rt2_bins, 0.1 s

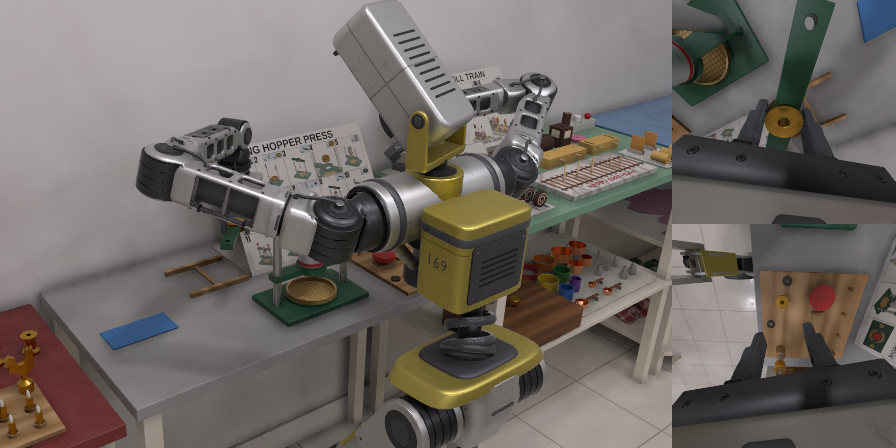R 262 -185 193, 0 0 -100, 97 26 0, 46. L 440 174 160, 0 1 -100, 67 75 0, 40. Base. Camera -841 935 854, 71 -57 -42, -62 -79 3

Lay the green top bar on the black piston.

0 128 128 128 128 128 128 147 118 121 138 128 128 106 186 128 128 128
